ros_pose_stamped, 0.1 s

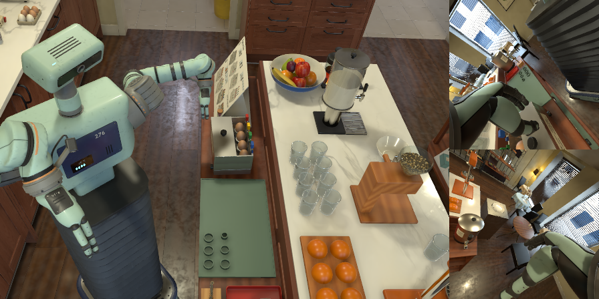R 430 -182 736, 0 0 -100, 100 0 0, 81, tips 13 -10 103, 18 89 104, 3 90 105. L -64 541 272, 0 2 -100, -84 54 1, 32, tips 13 -17 105, 17 -62 105, 3 -62 105. Base. Camera 880 -260 1420, -47 47 -74, 66 75 5
right_pose: {position: {x: 0.4296, y: -0.1820, z: 0.7364}, orientation: {x: 0.707, y: 0.707, z: 0.001, w: 0.000}}
right_gripper: {position: 0.0806}
right_thumb: {thumb_x: 0.0126, thumb_y: -0.0103, thumb_z: 0.1033}
right_index: {index_x: 0.0178, index_y: 0.0890, index_z: 0.1043}
right_middle: {middle_x: 0.0034, middle_y: 0.0896, middle_z: 0.1053}
left_pose: {position: {x: -0.0642, y: 0.5406, z: 0.2720}, orientation: {x: -0.478, y: 0.879, z: 0.009, w: 0.006}}
left_gripper: {position: 0.0325}
left_thumb: {thumb_x: 0.0126, thumb_y: -0.0167, thumb_z: 0.1046}
left_index: {index_x: 0.0172, index_y: -0.0619, index_z: 0.1050}
left_middle: {middle_x: 0.0032, middle_y: -0.0617, middle_z: 0.1049}
base: {forward: 0.0000, left: 0.0000, turn_left: 0.000}

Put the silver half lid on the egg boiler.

finished: true
